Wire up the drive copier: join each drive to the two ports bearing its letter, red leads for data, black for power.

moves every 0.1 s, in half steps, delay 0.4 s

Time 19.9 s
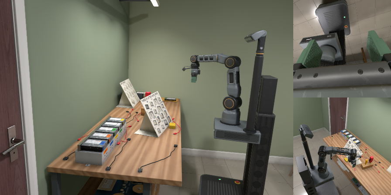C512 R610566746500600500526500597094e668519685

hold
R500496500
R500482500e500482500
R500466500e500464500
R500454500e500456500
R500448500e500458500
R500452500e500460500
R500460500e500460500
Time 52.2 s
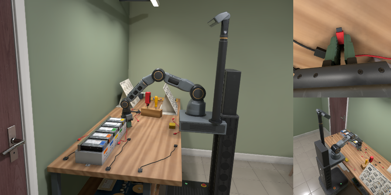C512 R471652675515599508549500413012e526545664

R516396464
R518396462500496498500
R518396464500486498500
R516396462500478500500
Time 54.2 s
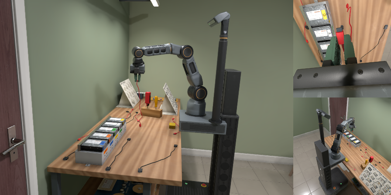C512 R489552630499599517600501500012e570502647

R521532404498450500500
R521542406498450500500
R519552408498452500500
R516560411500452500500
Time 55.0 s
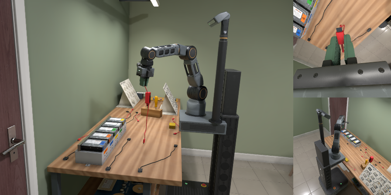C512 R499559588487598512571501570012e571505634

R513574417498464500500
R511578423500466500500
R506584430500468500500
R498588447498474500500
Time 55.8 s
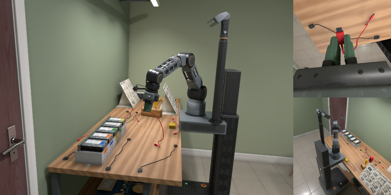C512 R505591552483598503519500598012e564519613

R454550583
R456570567
R463590546
R469600527
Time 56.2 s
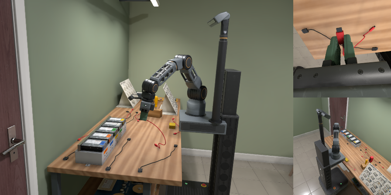C512 R496602565483598501514501599012e559518619

R472606513
R473606505
R473592503
R472572503
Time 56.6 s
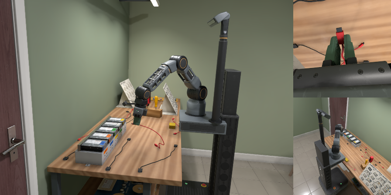C512 R488619578483599502514501599012e551524620

R471542505
R475516505
R484502502
hold
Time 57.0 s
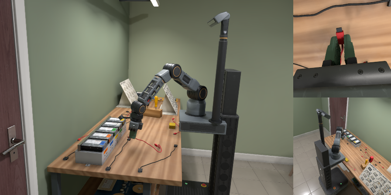C512 R482640579483599502514501599012e542538616

R498500500
hold
hold
hold
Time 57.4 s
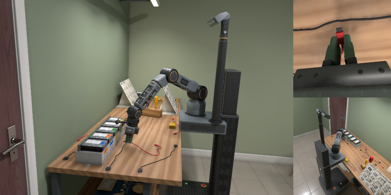C512 R477644580483598502514501599012e540542616

hold
hold
hold
hold
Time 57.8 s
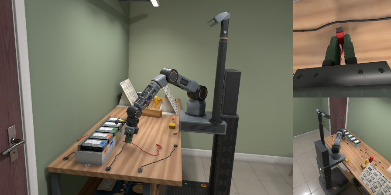C512 R477644580483598502514501599012e540542616

hold
hold
hold
hold
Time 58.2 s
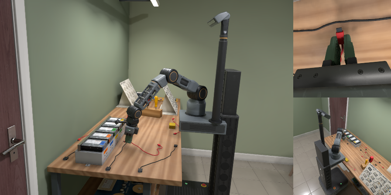C512 R477644580483598502514501599012e540542616

hold
hold
hold
hold
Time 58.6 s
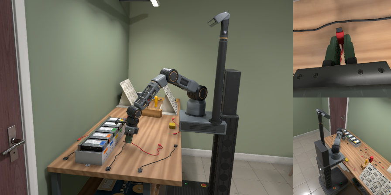C512 R477644580483598502514501599012e540542616

hold
R496498502
R492498503
R481500506500498500500
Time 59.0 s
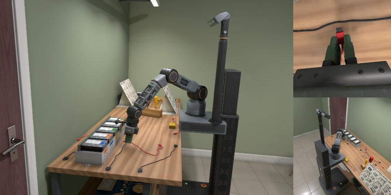C512 R477644580483598502514501599012e540542616

R475500509502498500500
R471500509502498500500
R473498507502498500500
R479498506
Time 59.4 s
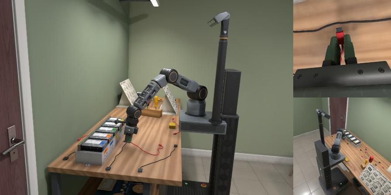C512 R475644580483598502514501599012e539543616

R486498502
R494500501
hold
hold
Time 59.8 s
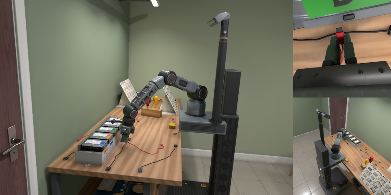C512 R469644582483598503512499599012e537546617

hold
hold
hold
hold
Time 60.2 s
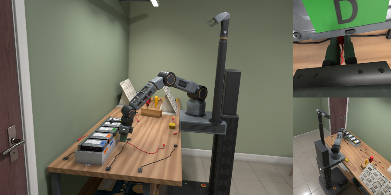C512 R468644582483598503512499599012e536547617

hold
hold
hold
hold
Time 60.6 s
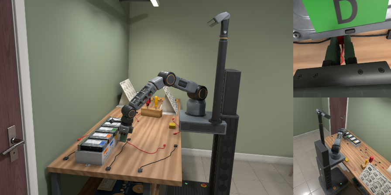C512 R468644582483598503512499599012e536547617

hold
hold
hold
R496500502
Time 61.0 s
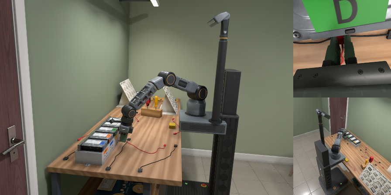C512 R468644582483598503512499599012e536547617

R490500503498500498500
R490500503
R490500501
R490500501
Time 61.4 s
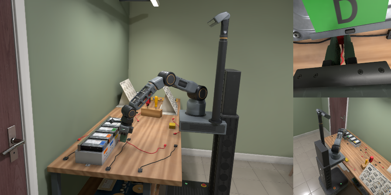C512 R468644582483598503512499599012e536547617

R490500501
R490500503
R490500501
R488500503
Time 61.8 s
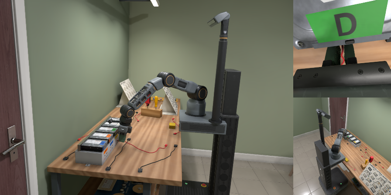C512 R466644582484599502512500599012e535549618

R486500502
hold
R490500501
hold
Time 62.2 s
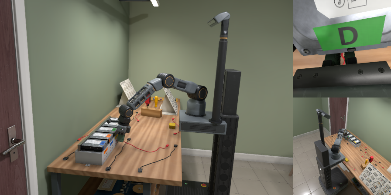C512 R464644583484599502512500599012e534551618

hold
hold
hold
R490500501
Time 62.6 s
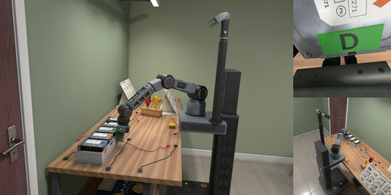C512 R463644583484599502512500599012e534551618

R486500502
hold
hold
R492502501
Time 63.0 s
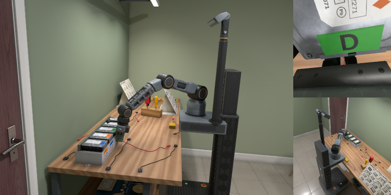C512 R463644583484599502512500599012e534552618

R496502500
R500500498
R504500498
R504500500
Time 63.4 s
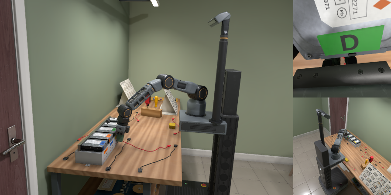C512 R463644583485599502512500599012e534552618

hold
R504500500500500500500
hold
hold
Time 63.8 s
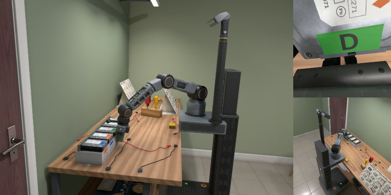C512 R463644583483599502512500599012e534550618

R504500498500500498510
R504500498500500498505
hold
hold
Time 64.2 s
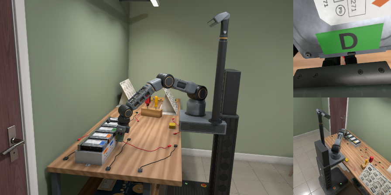C512 R463644583483598502512500599012e534550618

hold
R500500502
R500498502
R502488500
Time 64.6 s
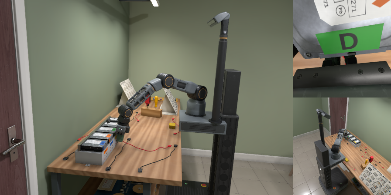C512 R463644583483599502512500599016e534550618

R506476499500502500520
R512458499500510500500
R518446500500522500500
R524440503500542500500
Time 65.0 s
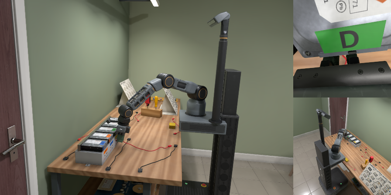C512 R464644582484599502512500599017e535550618

R529444511500562500500
R527464529502570500500
R523486545502572500500
R516502552500574500500
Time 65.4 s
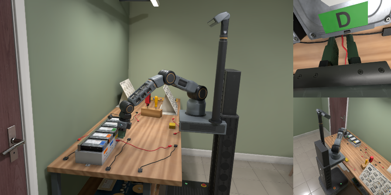C512 R467634582484599504524500597029e538541619

R512510552500574500500
R510516551500574500500
R510520551500574500500
R510526551500572500500
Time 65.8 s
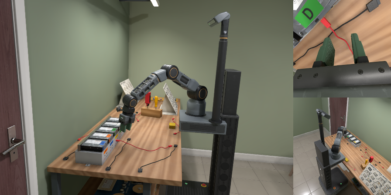C512 R472628590488598512570500571037e541534622

R510532551500570498500
R507538541500560500500
R507544527500544500500
R505540513500524500500
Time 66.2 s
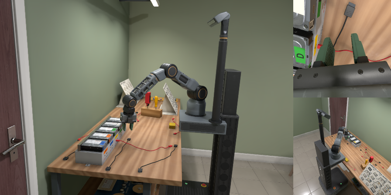C512 R475631601496599516597500523037e538535625

R502528504
R500514500
hold
R500500500
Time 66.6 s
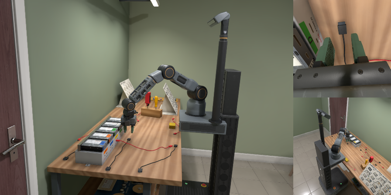C512 R476640609503599516599500483037e535539627

hold
R500500500500500500490
R498504498
R498510496
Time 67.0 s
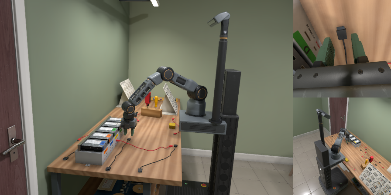C512 R476643609503599516598500482037e534540627

R497520492
R495526489500498500500
R497532492
R498532496
R500524498
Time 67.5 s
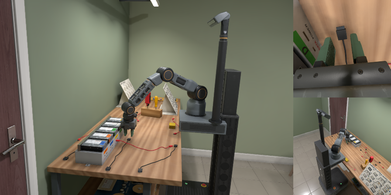C512 R476645608503599517598500482027e534542626

R498514498
R500506500
hold
R500502500500500500473
